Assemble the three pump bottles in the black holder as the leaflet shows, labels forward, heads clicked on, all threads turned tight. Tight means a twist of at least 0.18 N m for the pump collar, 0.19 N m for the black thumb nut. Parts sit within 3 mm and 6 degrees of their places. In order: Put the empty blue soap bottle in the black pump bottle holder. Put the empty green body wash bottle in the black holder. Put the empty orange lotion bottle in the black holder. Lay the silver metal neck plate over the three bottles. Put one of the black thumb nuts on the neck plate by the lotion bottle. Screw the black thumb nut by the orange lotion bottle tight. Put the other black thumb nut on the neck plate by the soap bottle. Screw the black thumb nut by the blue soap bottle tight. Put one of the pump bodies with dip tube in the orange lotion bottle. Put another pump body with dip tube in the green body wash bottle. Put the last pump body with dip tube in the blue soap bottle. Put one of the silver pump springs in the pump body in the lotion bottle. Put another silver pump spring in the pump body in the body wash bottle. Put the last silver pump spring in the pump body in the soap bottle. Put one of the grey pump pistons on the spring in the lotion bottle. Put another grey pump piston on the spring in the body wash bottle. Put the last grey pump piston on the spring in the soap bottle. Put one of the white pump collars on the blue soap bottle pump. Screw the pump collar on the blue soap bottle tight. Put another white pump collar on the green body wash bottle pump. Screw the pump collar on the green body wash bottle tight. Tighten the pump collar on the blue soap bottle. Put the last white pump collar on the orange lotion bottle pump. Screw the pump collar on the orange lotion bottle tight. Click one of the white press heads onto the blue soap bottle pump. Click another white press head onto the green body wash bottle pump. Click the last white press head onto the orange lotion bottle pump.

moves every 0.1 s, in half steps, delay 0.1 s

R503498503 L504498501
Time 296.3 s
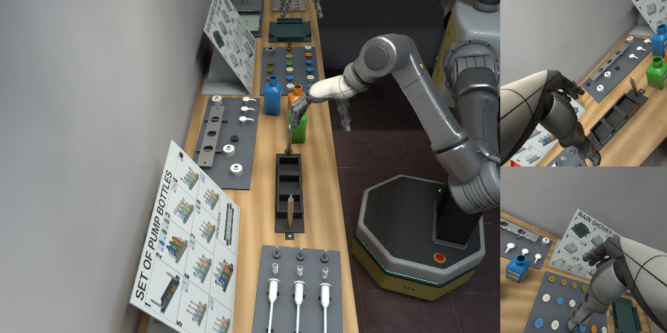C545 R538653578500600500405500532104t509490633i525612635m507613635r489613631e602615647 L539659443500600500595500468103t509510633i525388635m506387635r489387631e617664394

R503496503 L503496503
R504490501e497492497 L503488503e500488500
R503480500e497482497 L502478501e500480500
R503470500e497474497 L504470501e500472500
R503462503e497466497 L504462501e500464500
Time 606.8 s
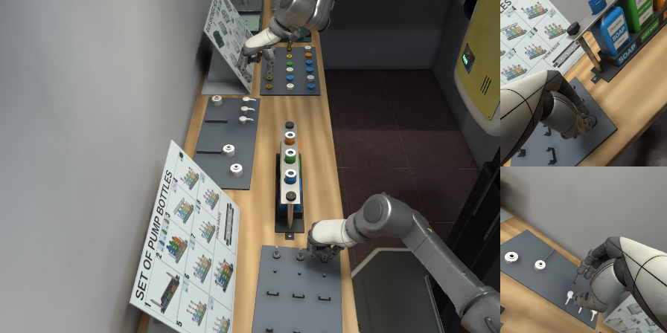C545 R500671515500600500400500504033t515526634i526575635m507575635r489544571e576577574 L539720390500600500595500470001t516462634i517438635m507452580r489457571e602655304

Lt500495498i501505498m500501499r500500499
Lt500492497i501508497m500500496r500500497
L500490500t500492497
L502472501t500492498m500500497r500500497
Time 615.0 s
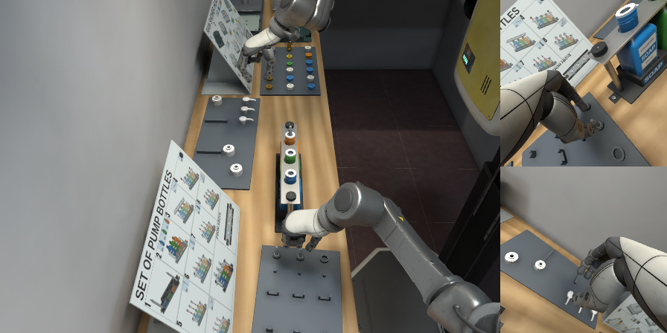C545 R500671515500600500400500504033t515526634i526575635m507575635r489544571e576577574 L523712392500600501595500469013t515471634i517429636m507453580r489456571e588650305

hold
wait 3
L502498501
hold
L502498501
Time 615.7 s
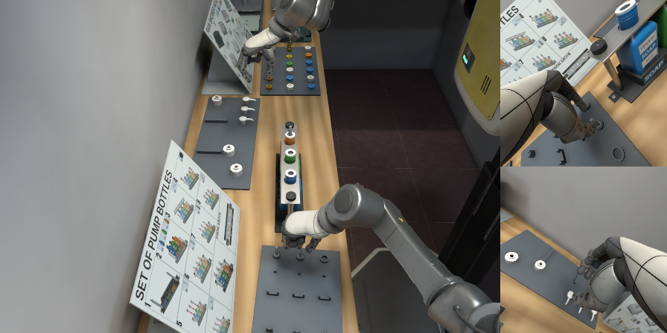C545 R500671515500600500400500504033t515526634i526575635m507575635r489544571e576577574 L523713392500600501595500470013t515471634i517429636m507453580r489456571e589651306

hold
hold
hold
L503512500
L504526501
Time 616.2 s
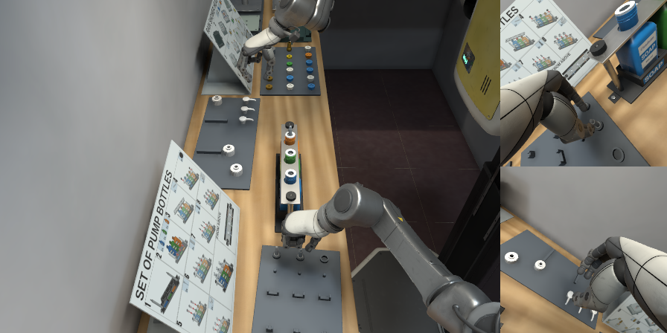C545 R500671515500600500400500504033t515526634i526575635m507575635r489544571e576577574 L523714392500600500595500470013t515471634i517429636m507453580r489456571e589651306

L504530501
L503528500
L503516497
hold
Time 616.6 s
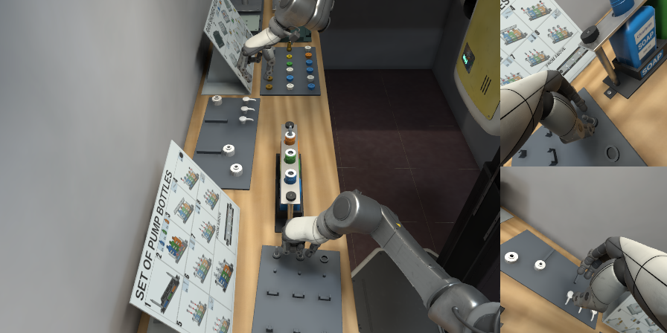C545 R500671515500600500400500504033t515526634i526575635m507575635r489544571e576577574 L523720392500600500595500470013t515471634i517429636m507453580r489456571e591654308

L503500500
hold
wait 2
Lt501496500i500504500
Lt501495500i500505500
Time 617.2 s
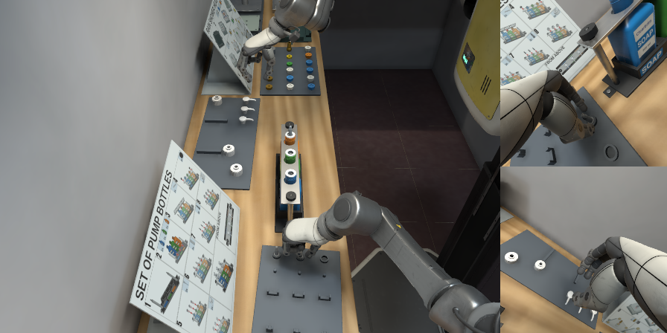C545 R500671515500600500400500504033t515526634i526575635m507575635r489544571e576577574 L524720392500600500595500470013t515471634i517429636m507453580r489456571e591654308

Lt501495500i500505500
Lt501496500i500506500
Lt500496500i500506500
Lt501496500i501506500
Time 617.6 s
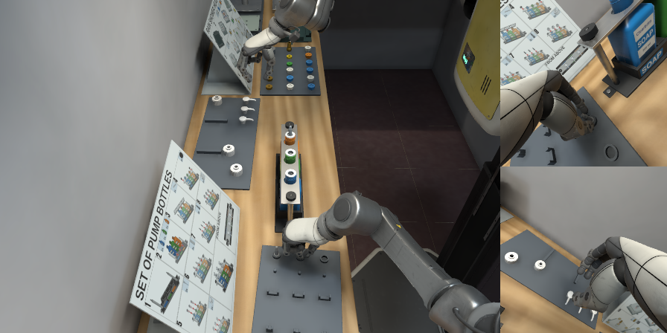C545 R500671515500600500400500504033t515526634i526575635m507575635r489544571e576577574 L524720392500600500595500470004t516465634i517435636m507453580r489456571e591654308

Lt501496500i501506500
Lt501496500i501506500
Lt500498499i500504498
Lt501493498i501507497m500500498r500500498
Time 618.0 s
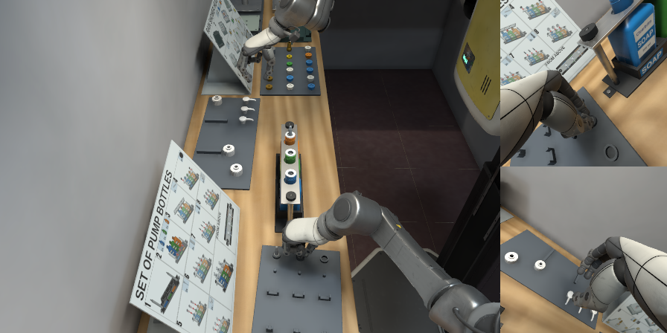C545 R500671515500600500400500504033t515526634i526575635m507575635r489544571e576577574 L524720392500600500595500470000t516462635i518440637m507453580r489456571e591654308

Lt501491497i501508496m500500496r500500497
Lt501490497i501509497r500500497
L501488498t501491497m500500497r500500497
L501472498t501491497m500500497r500500497
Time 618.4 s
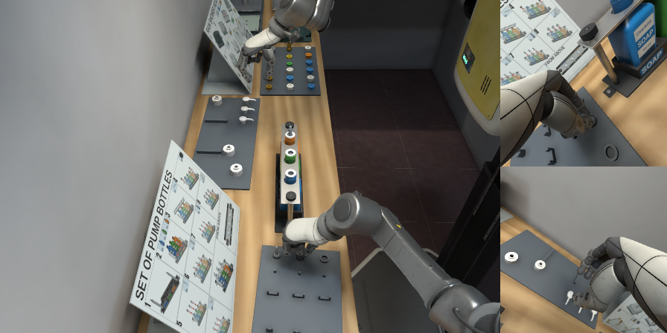C545 R500671515500600500400500504033t515526634i526575635m507575635r489544571e576577574 L524720392500600500595500470000t517461634i517440636m507453576r489456568e591654307

L502450507t501492498m500500497r500500497e475480495
L501426517e463474497
L500410528t501492498m500500497r500499497e455476507
L500406537e450480515
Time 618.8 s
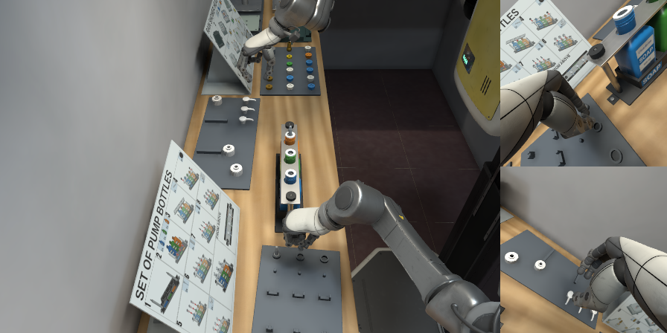C545 R500671515500600500400500504033t515526634i526575635m507575635r489544571e576577574 L523709394500600501595501470000t517462634i517441636m507453573r489456565e587650306

L500410547t501491497m500500497r500499497e441488529
L498416558t501491497m500500497r500499498e434496544
L497426571499500502500e430504558
L498440582t501492498m500499498r500499499e427510574
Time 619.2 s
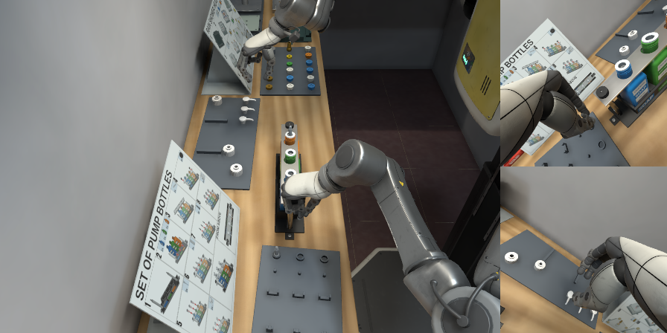C545 R500671515500600500400500504033t515526634i526575635m507575635r489544571e576577574 L523688406499600501595501470000t517461634i517441636m507453570r489455561e572648315

L499454591e430516585
L498466595502500501500e437516593
L498476598t501491497m500499499e444516597
L498484598500500503500e452514601
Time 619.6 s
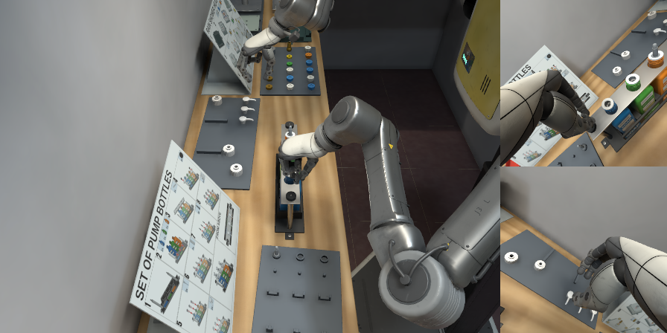C545 R500671515500600500400500504033t515526634i526575635m507575635r489544571e576577574 L522680426498600501595502470000t517462634i517441636m507452568r489454561e558652335

L499492597e461512598
L499502594e470512595
L498512577502500501500e482510574
L500520547
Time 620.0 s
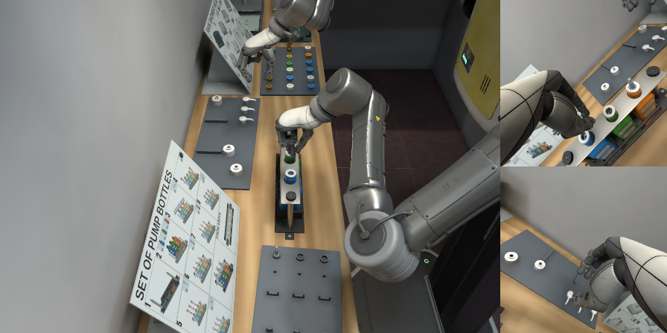C545 R500671516500600500400500504033t515526634i526575635m507575635r489544571e576577574 L521679447498600500595502470000t517461634i517441636m507451568r489454561e552654355

L502518520
L503510503
hold
L503498497502500501500
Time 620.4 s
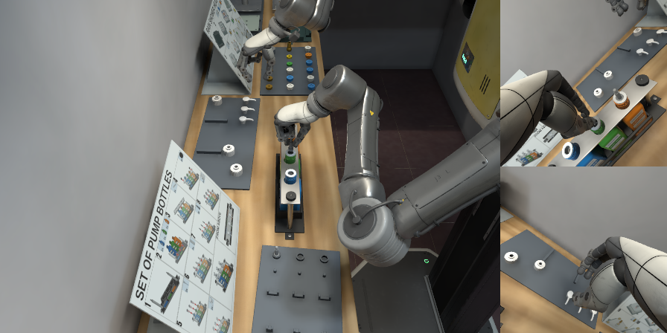C545 R500671515500600500400500504033t515526634i526575635m507575635r489544571e576577574 L521682452497600501595503470000t517461634i517441636m507451568r489454561e552655358

hold
hold
L501506498502500501500
L501514496
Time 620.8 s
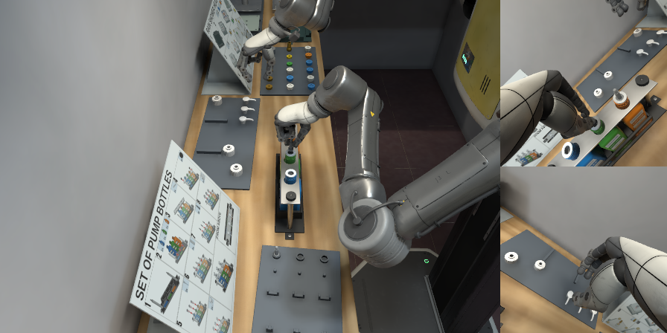C545 R500671516500600500400500504033t515526634i526575635m507575635r489544571e576577574 L521682452497600501595504470000t517461634i517441636m507451568r489454561e553656357

L502516494
L501514493502500501500
L502508494t501492498
L503502497
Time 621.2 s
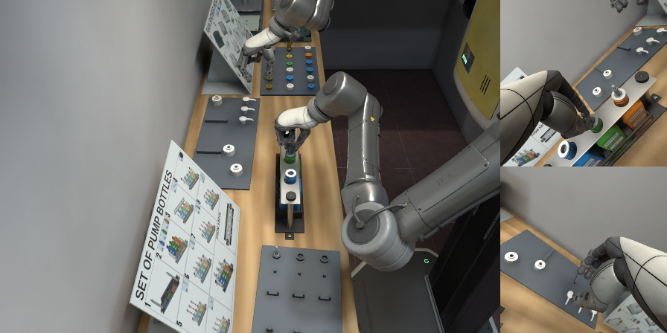C545 R500671515500600500400500504033t515526634i526575635m507575635r489544571e576577574 L521686451496600502595504470000t517461634i517441636m507451568r489454561e554657356

hold
Lt501491497
Lt500493498i501506498
Lt500498499i500502499
